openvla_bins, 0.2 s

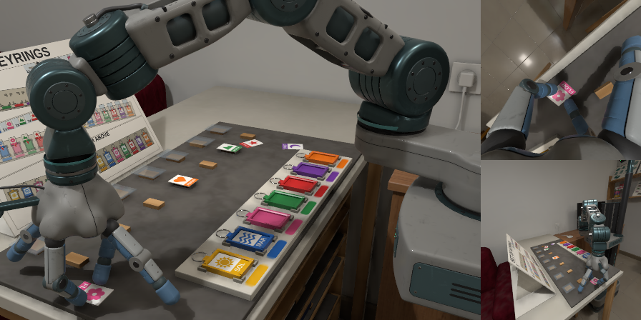R -202 165 652, 0 92 39, 37 -37 85, 24, tips 0 -22 158, 124 0 138, 0 22 158, -125 0 137. Camera 1276, 0 -92 -39

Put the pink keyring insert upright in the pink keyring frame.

128 128 128 128 128 128 23 128 132 128 128 128 128 128 124 128 128 128 128
